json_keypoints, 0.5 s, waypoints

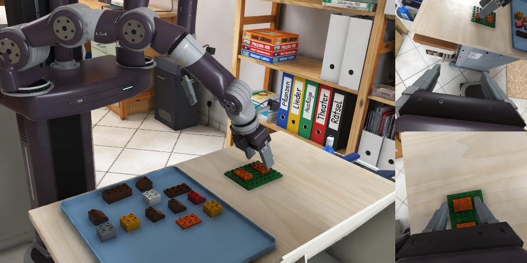R 559 181 43, 12 46 -88, 97 -24 1, 61. L 261 312 108, 60 -18 -78, -22 -97 6, 94. Base. Camera 1020 -665 537, -57 71 -41, 77 64 4
{"right": {"points": [545.0, 126.2, 148.1, 520.0, 191.0, 42.2, 598.3, 172.0, 42.8]}, "left": {"points": [189.6, 333.8, 201.6, 249.1, 256.5, 111.4, 273.6, 367.7, 104.5]}, "base": [0.0, 0.0, 0.000]}

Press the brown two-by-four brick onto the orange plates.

{"right": {"points": [463.2, -36.5, 169.8, 445.7, 25.1, 63.9, 504.9, 12.1, 63.9]}, "left": {"points": [189.1, 333.5, 201.7, 248.8, 256.4, 111.4, 273.3, 367.5, 104.7]}, "base": [0.0, 0.0, 0.001]}
